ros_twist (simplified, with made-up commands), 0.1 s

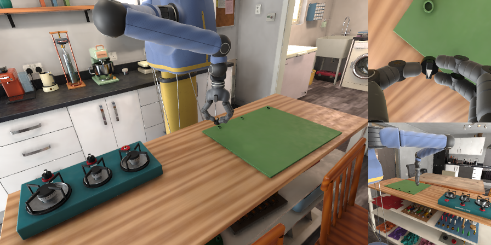R 602 -231 106, 0 0 -100, 80 60 -1, 20, tips 0 -24 159, 15 18 160, -15 19 160. Base. Camera 1282 -838 584, -76 46 -47, 55 83 -7

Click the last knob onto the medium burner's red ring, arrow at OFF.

twist: {linear: {x: -0.117, y: -0.195, z: 0.031}, angular: {x: 0.00, y: 0.00, z: 0.48}}
gripper: {position: 0.005}
thumb: {thumb_x: 0.000, thumb_y: 0.000, thumb_z: 0.000}
index: {index_x: 0.000, index_y: 0.000, index_z: 0.000}
middle: {middle_x: 0.000, middle_y: 0.000, middle_z: 0.000}
cmd_vel: {linear: {x: 0.000, y: 0.000}, angular: {z: 0.00}}
